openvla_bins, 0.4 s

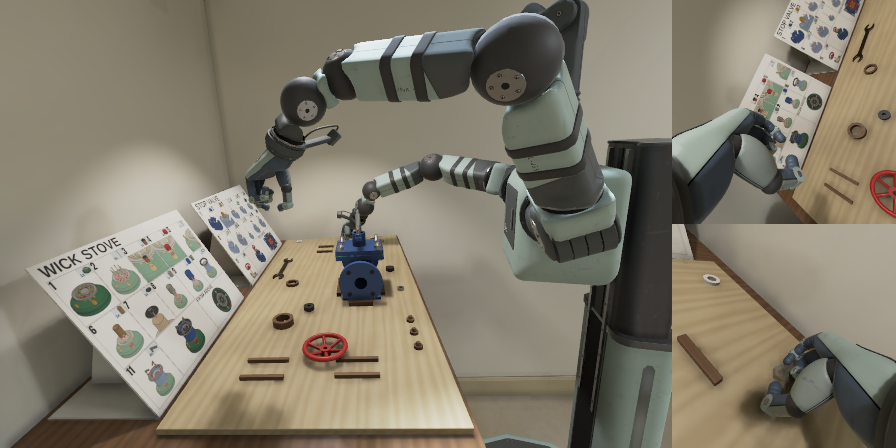R 29 77 1364, -28 94 18, -17 -23 96, 17, tips 14 19 90, 14 60 92, 5 37 62, -8 34 55. L -112 -22 606, 7 97 24, 86 6 -50, 11, tips 14 -22 91, 14 -57 92, 5 -36 62, -8 -34 55. Base. Camera 417, -6 -97 -24

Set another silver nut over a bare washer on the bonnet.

128 128 128 128 128 128 30 128 132 129 128 123 129 128 128 128 128 128 128 128 128 128 128 128 128 36 128 128 128 128 128 128 128 128 128 128 128 128 128 128 128
